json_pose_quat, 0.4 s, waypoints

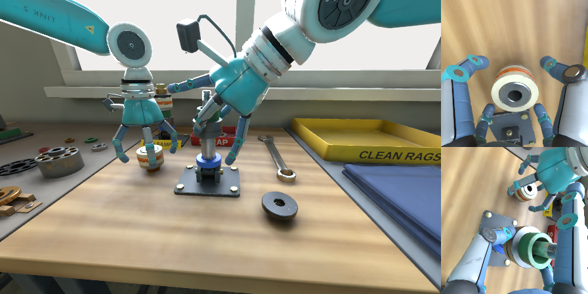R 438 36 132, 31 63 -71, 89 -45 0, 47, tips 0 -7 123, 83 0 119, 0 53 123, -76 0 122. L 508 172 44, 0 1 -100, 88 47 0, 90, tips 0 51 123, 51 0 123, 0 -52 123, -51 0 123. Base. Camera 170 1 212, 91 1 -41, 1 -100 0
{"right": {"position": [0.438, 0.036, 0.132], "rotation": [0.199, -0.787, -0.487, -0.322], "gripper": 0.047, "thumb": [0.000, -0.007, 0.123], "index": [0.083, 0.000, 0.119], "middle": [0.000, 0.053, 0.123], "ring": [-0.076, 0.000, 0.122]}, "left": {"position": [0.508, 0.172, 0.044], "rotation": [0.004, -0.513, -0.858, -0.003], "gripper": 0.090, "thumb": [0.000, 0.051, 0.123], "index": [0.051, 0.000, 0.123], "middle": [0.000, -0.052, 0.123], "ring": [-0.051, 0.000, 0.123]}, "base": [0.000, 0.000, 0.000]}

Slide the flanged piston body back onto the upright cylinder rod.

{"right": {"position": [0.438, 0.036, 0.107], "rotation": [0.197, -0.787, -0.488, -0.323], "gripper": 0.032, "thumb": [0.000, 0.023, 0.098], "index": [0.085, 0.000, 0.117], "middle": [0.000, -0.005, 0.098]}, "left": {"position": [0.508, 0.172, 0.029], "rotation": [0.003, -0.513, -0.858, 0.001]}}
